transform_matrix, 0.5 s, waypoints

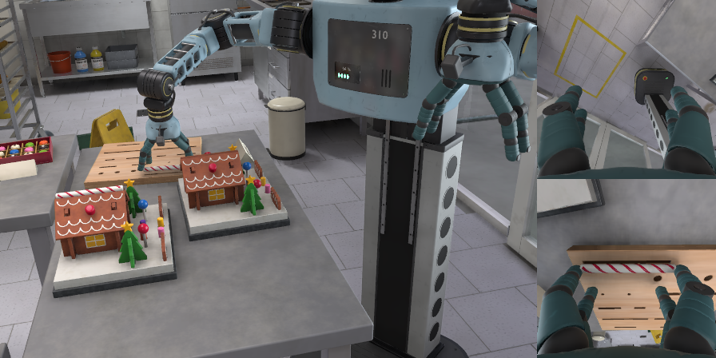R 299 -476 46, -15 -18 -97, 75 -66 0, 112, tips 19 -65 131, 19 69 129, -19 52 135, -19 -52 135. L 358 327 301, 0 0 -100, 0 -100 0, 112, tips 19 66 131, 19 -66 131, -19 -66 131, -19 66 131. Base. Camera 1050 603 563, -66 -63 -41, -68 73 -4
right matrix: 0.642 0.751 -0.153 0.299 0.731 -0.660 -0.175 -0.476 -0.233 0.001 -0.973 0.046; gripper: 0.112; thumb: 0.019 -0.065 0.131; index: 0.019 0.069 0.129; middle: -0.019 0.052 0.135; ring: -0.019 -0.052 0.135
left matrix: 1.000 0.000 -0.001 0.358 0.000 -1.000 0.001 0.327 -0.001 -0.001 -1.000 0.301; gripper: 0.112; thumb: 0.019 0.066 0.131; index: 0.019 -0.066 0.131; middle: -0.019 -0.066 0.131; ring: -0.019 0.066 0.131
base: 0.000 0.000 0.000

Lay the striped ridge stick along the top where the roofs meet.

right matrix: 0.595 0.792 -0.137 0.312 0.771 -0.611 -0.183 -0.403 -0.229 0.003 -0.973 0.142; gripper: 0.103; thumb: 0.019 -0.055 0.134; index: 0.019 0.052 0.134
left matrix: 1.000 0.000 0.000 0.358 0.000 -1.000 0.001 0.327 0.000 -0.001 -1.000 0.301
